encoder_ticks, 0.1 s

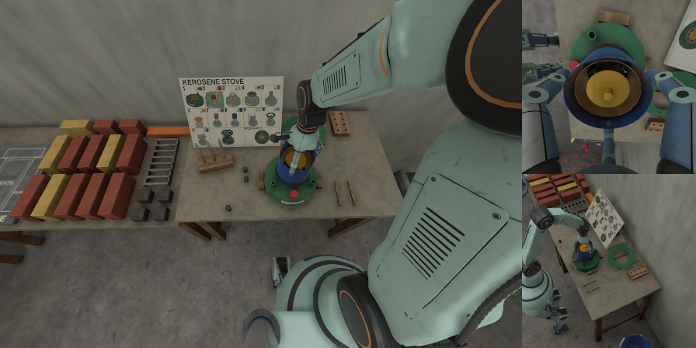R joints -12 14 120 -2 39 35, 389 85 205, 1 0 -100, 93 -36 1, 117, tips 0 -68 148, 57 32 147, -57 32 147. Torso joints 294. Base. Head 0 62. Camera 35 210 747, 46 0 -89, 0 -100 0
1909,2206,3417,2022,2488,2443,117,0,-68,148,57,32,147,-57,32,147,294,0,0,2048,2049,2757

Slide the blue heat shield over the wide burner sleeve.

1909,2215,3421,2022,2475,2444,102,0,-49,149,27,16,146,-27,17,146,294,0,0,2048,2047,2755
